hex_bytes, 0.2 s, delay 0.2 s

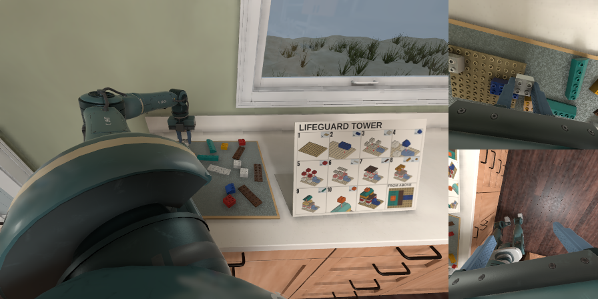R 445 32 -124, 0 100 0, 54 0 -84, 110. L -185 437 645, 0 100 0, 100 0 0, 31. Base. Head 57 37. Camera 498, 0 60 80, 100 0 0

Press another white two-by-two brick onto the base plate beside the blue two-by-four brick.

8008008008008008000007FB6F48017FE802815FFE800800800800800
